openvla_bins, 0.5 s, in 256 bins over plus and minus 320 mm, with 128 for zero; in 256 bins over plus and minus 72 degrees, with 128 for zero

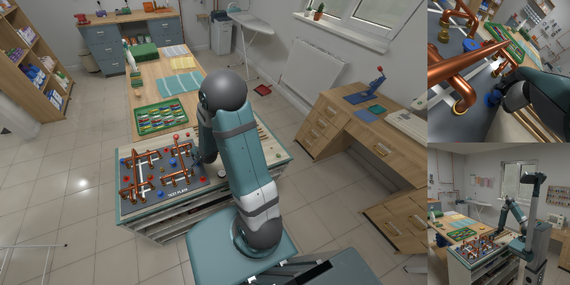R -90 102 879, -1 62 79, -45 -71 54, 0, tips 4 48 118, 25 57 125, 6 54 125. Base. Head -21 51. Camera 793, 0 -62 -78

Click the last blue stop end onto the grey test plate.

128 126 125 128 128 128 80 125 106 138 130 143 132 129 142 133 128 128 128 128 128
